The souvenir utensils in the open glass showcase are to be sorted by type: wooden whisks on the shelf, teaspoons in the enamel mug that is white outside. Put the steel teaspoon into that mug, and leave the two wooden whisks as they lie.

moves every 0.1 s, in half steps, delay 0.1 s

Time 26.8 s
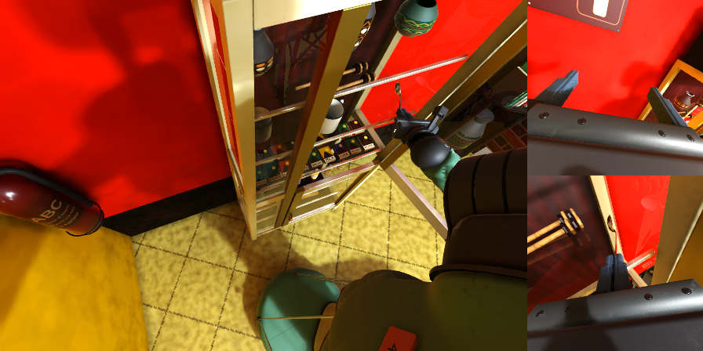C566 R614656380506535593600500493002e675634221 L369537272496507600600494504110e400606120

R502484499524508498500e410572457
R502490499519508498500e422560468
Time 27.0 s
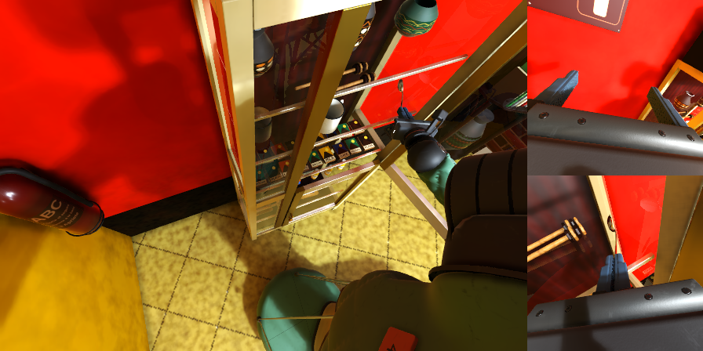C566 R613654380509527596600501491002e666642216 L369537272496507600600494504110e400606120

R503496500512504498500
R504498502507502499500
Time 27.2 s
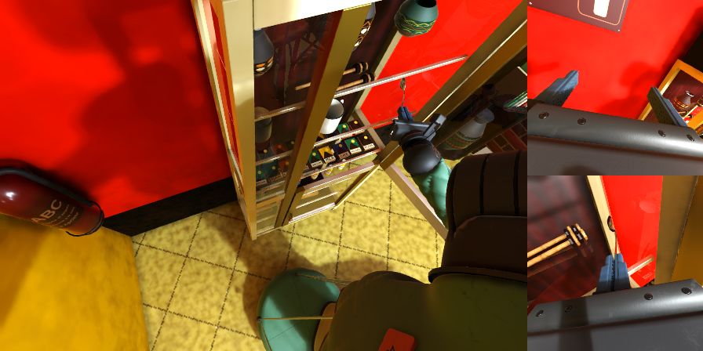C566 R613653380511521597599500488002e658648212 L369537271496507600600494504110e400606120

hold
hold
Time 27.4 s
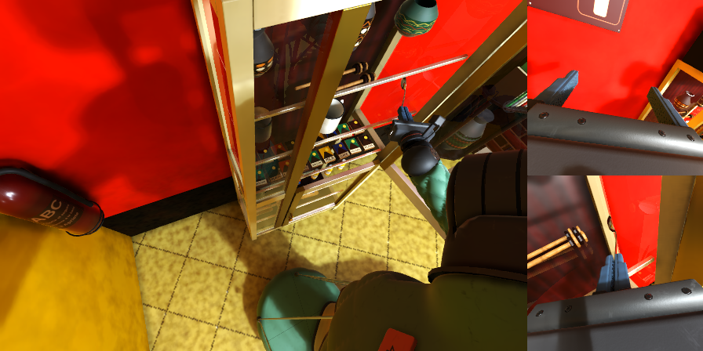C566 R613653380512519597599500488002e654650210 L369537272496507600600494504110e400606120

hold
hold
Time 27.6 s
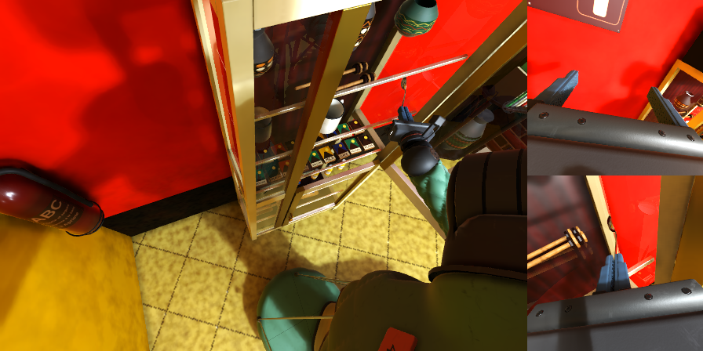C566 R613653380512519597599500488002e654650210 L369537272496507600600494504110e400606120

hold
hold
R501498502
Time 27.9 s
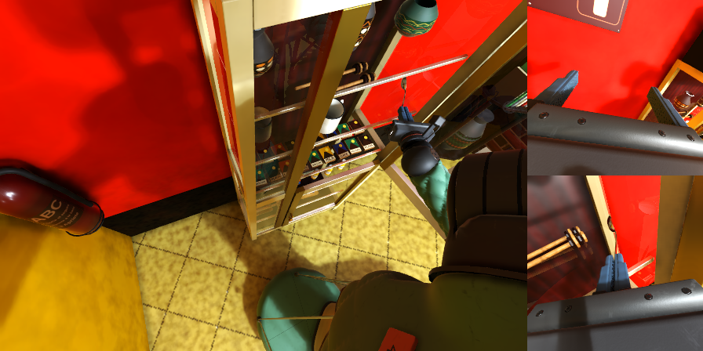C566 R613653380512519597599500488002e654650210 L369537272496507600600494504110e400606120

hold
hold
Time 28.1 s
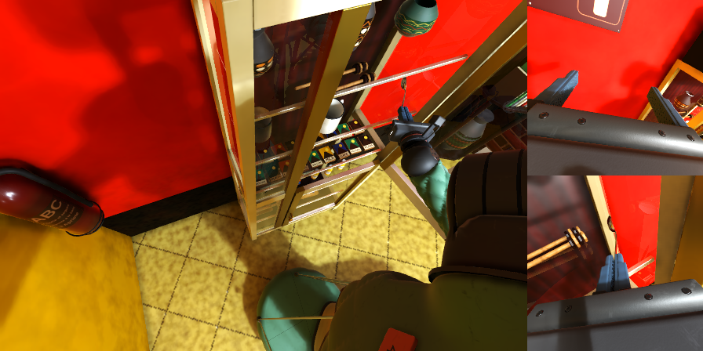C566 R613653380512519597599500488002e654650210 L369537272496507600600494504110e400606120

R499498508502500509500
R493494516502502522500
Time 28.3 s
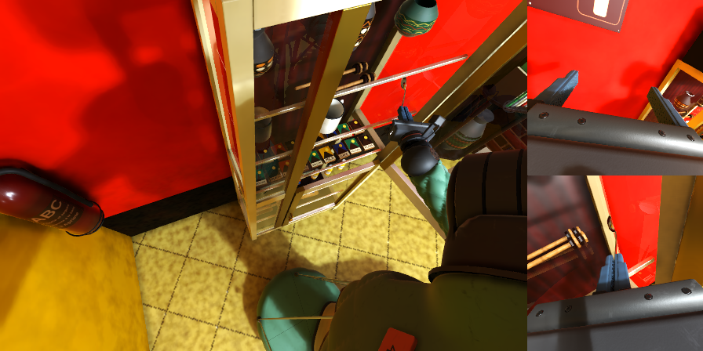C566 R613653380512519597599500488002e654650210 L369537272496507600600494504110e400606120

R481490531502502540500
R469486541500502554500
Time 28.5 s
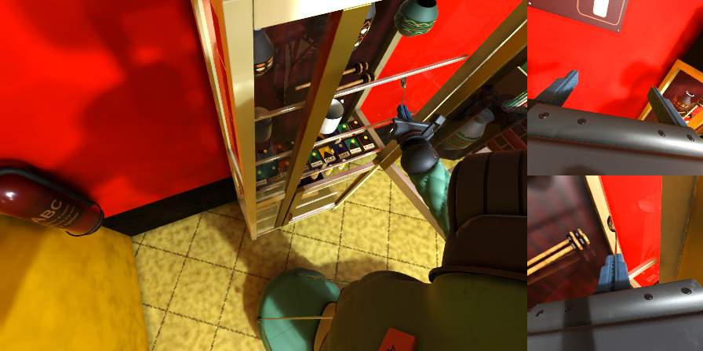C566 R612653381511519598599508487002e653652212 L369537271496507600600494504110e400606120

R463482546502502566500
R463478546504502571500e454560551
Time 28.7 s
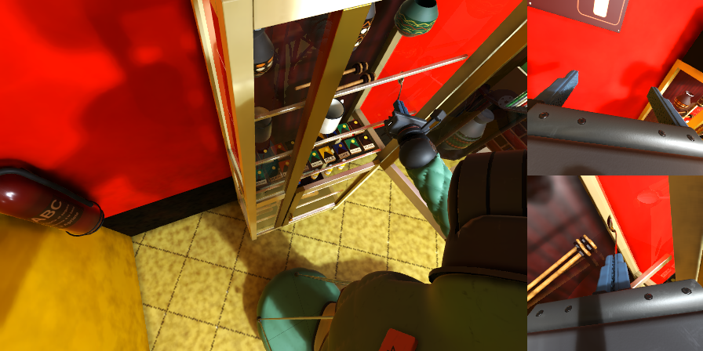C566 R609651386508521598595527487002e652656217 L369537271496507600600494504110e400606120

R462474542504504574500e444564548
R462472536503504573500e443558547
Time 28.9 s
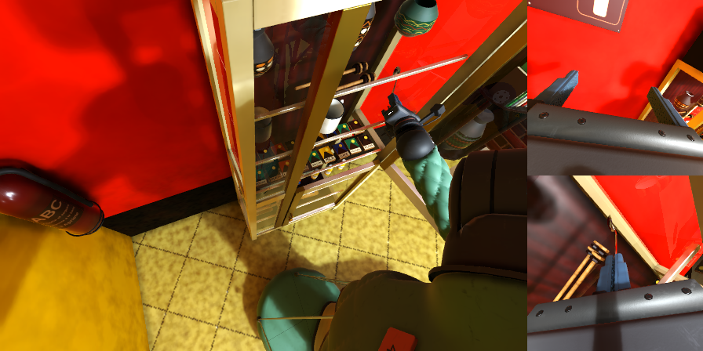C566 R604649391503521598585551486002e648662222 L369537272496507600600494504110e400606120

R464470535502502576500e439556545
R467472532502500576500e436552542
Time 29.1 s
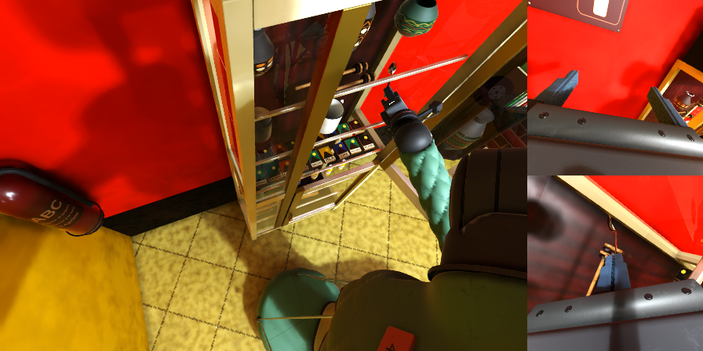C566 R600646395499520598568572486002e642668227 L369537272496507600600494504110e400606120

R470472527501500574500
R473470524498500574500
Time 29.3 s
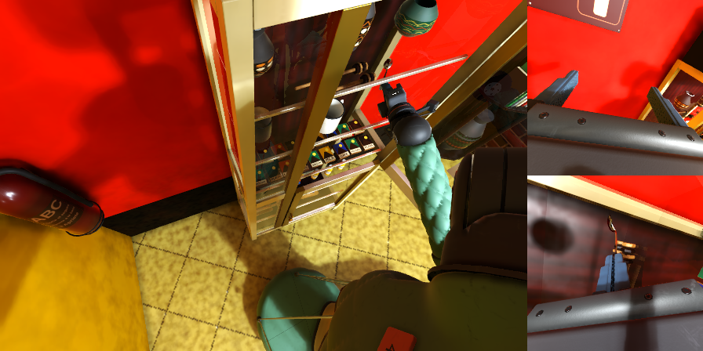C566 R596643398494519598545588486002e636673231 L369537272496507600600494504110e400606120

R477470522497500575500
R480472519496498573500e440536534
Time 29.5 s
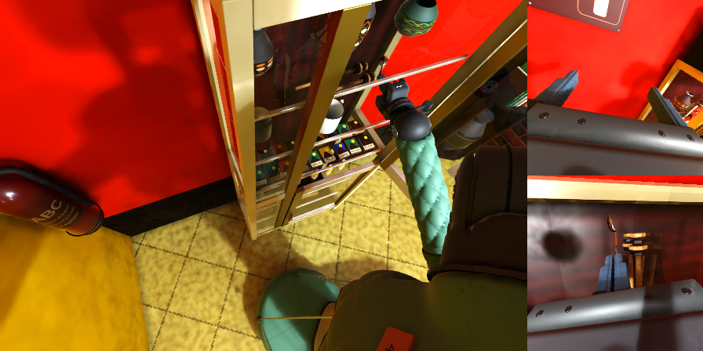C566 R592640401489517598519597485002e630677234 L369537272496507600600494504110e400606120

R483474517494496572500
R485474513491496572500
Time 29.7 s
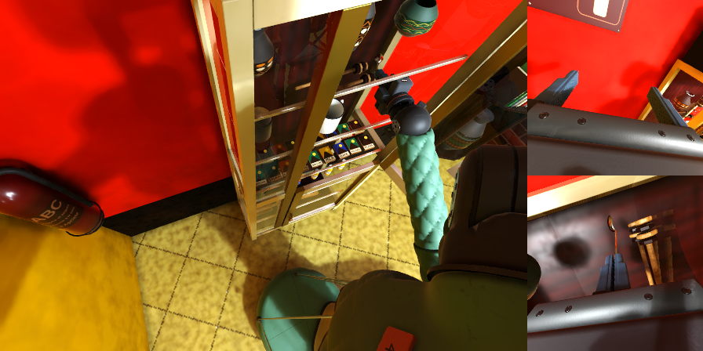C566 R590637403484515598492598484002e625681237 L369537272496507600600494504110e400606120

R488476510490494573500
R491478508489492571500e462520523
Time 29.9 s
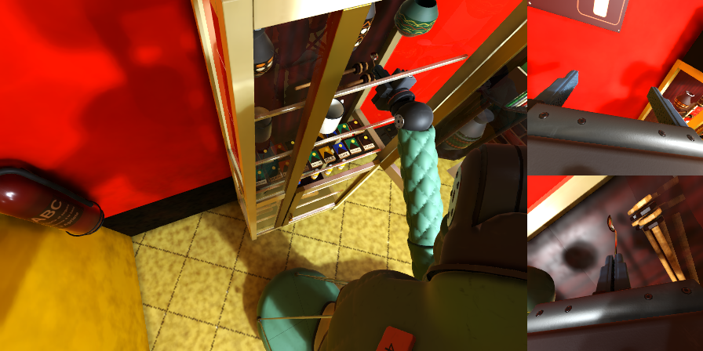C566 R588634404478513597466592480002e620683240 L369537272496507600600494504110e400606120

R494480502486490571500e468516521
R494484499483488568500e474512516
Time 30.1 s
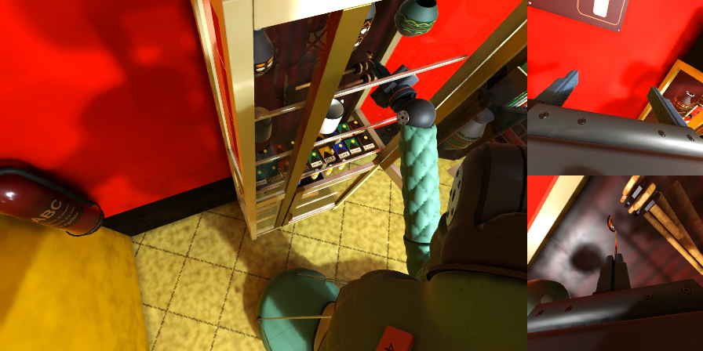C566 R586632405473510596444579475002e617685242 L369537272496507600600494504110e400606120

R495488494480486568500e485508513
R495490488476484566500e494504508
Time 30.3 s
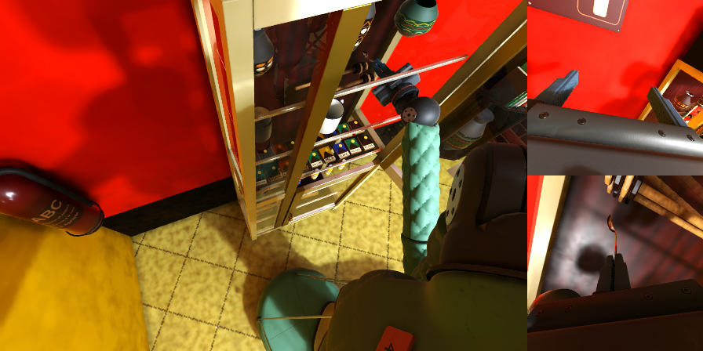C566 R585630405466509594427560468002e615686243 L369537272496507600600494504110e400606120

R496492480475480562500e501500502
R496492473473478558500
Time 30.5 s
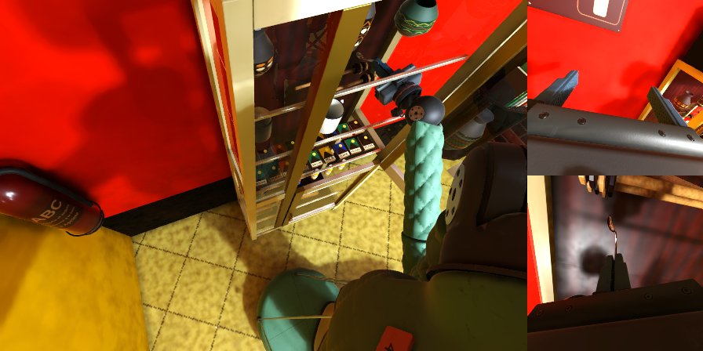C566 R585629403459507591417537459002e615686244 L369537272496507600600494504110e400606120

R494494464470476555500
R493494457469474551500
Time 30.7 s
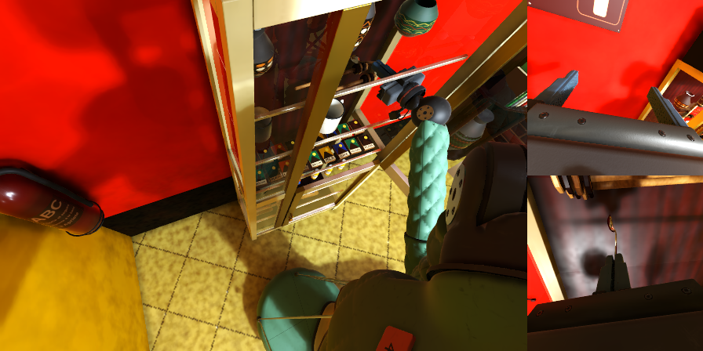C566 R584629401450506587415514450002e616685243 L369537272496507600600494504110e400606120

R491494451469472544500
R490494444469472538500e525486480
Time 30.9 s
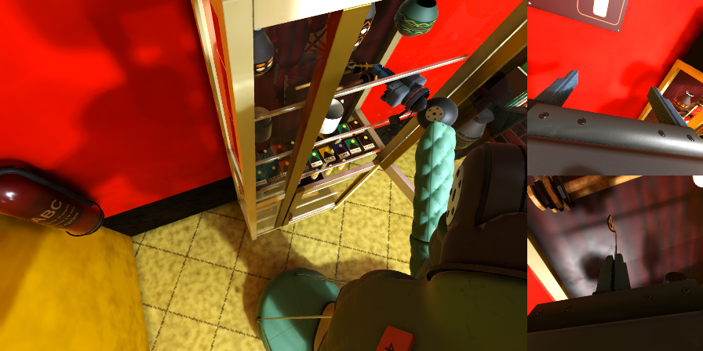C566 R583628396442505581419492442002e618684241 L369537272496507600600494504110e400606120

R489496442473472530500
R487496440476472527500e548470471
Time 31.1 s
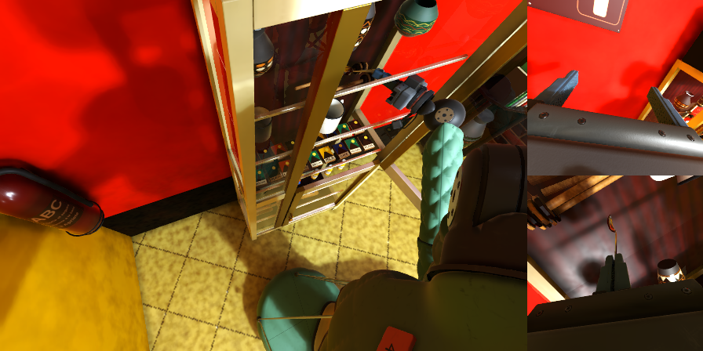C566 R581627390433505574428474436002e622682238 L369537272496507600600494504110e400606120

R489494442478474521500e573456466
R491494445480476516500e558460470
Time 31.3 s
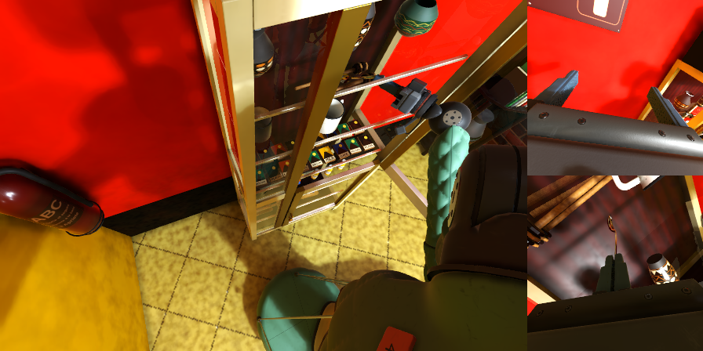C566 R580627384425505566438461432002e626679234 L369537272496507600600494504110e400606120

R492494449483480514500e533474478
R492496455486482511500e520484484
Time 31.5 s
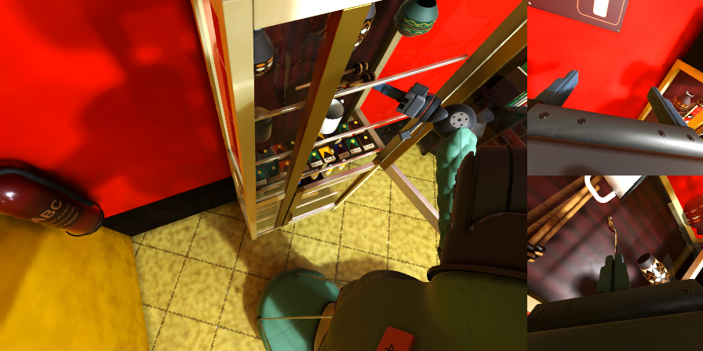C566 R578626377419505559447452431002e633674231 L369537272496507600600494504110e400606120

R491496461486484509500e515488487
R493496467489486506500
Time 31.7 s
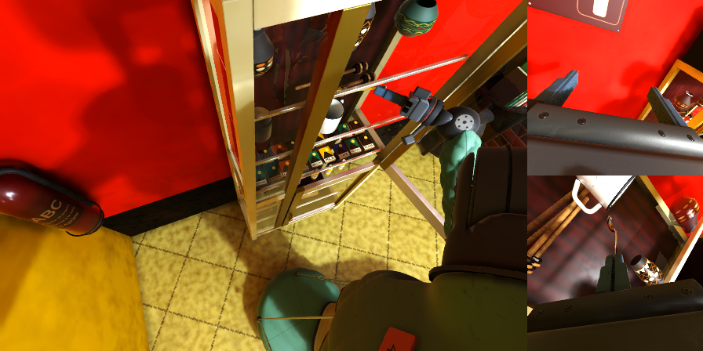C566 R577626372416504554453446430002e635672228 L369537271496507600600494504110e400606120

R497496477494490505500
R500498487497494503500
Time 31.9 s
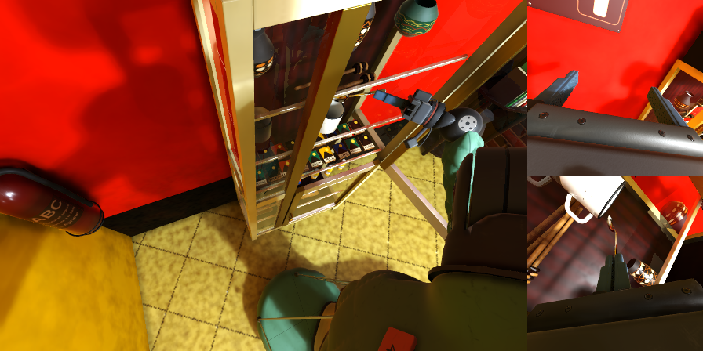C566 R576625369413504549458441431002e636671227 L369537272496507600600494504110e400606120

hold
hold
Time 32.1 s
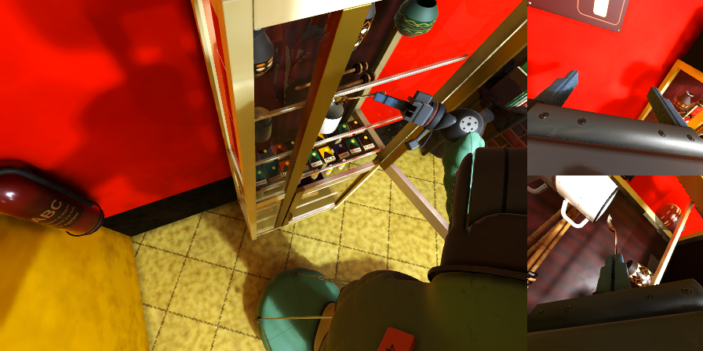C566 R576625367412504547460440430002e637671226 L369537272496507600600494504110e400606120

R503500500498500501500
R503500500
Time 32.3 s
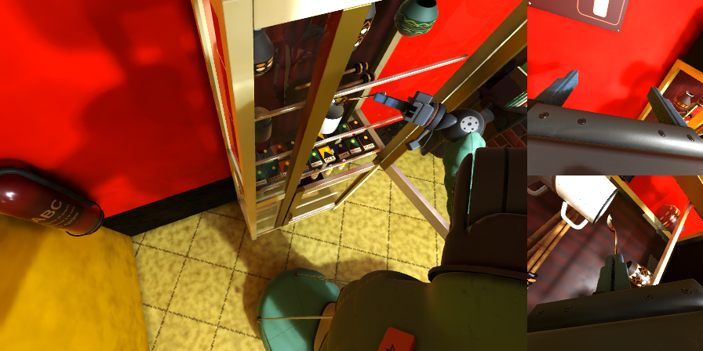C566 R576625367412504546461440430002e637670226 L369537272496507600600494504110e400606120

hold
hold
